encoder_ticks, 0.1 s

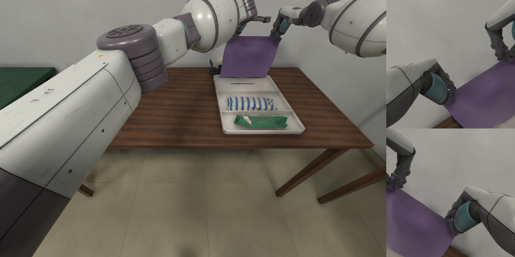R joints 125 44 -93 57 78 -25 16, 1097 -413 1070, 50 6 -86, 86 9 50, 0, tips 21 45 153, 30 60 154, 6 59 154. L joints 121 -6 -83 40 31 -48 60, 1092 -214 1073, 49 -5 -87, -86 9 -50, 0, tips 22 -48 153, 31 -63 155, 6 -58 153. Torso joints 373. Base. Head 0 49. Camera 233 0 1320, 66 0 -75, 0 -100 0
3471,2552,991,2698,2931,1768,2234,0,21,45,153,30,60,154,6,59,154,3430,1976,1104,2506,2406,1501,2734,0,22,-48,153,31,-63,155,6,-58,153,373,0,0,2048,2050,2601

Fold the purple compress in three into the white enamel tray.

3466,2564,983,2721,2905,1777,2265,0,22,57,150,29,53,152,6,56,152,3420,1988,1100,2534,2390,1492,2752,0,23,-56,151,30,-54,151,6,-57,153,374,0,0,2048,2050,2601
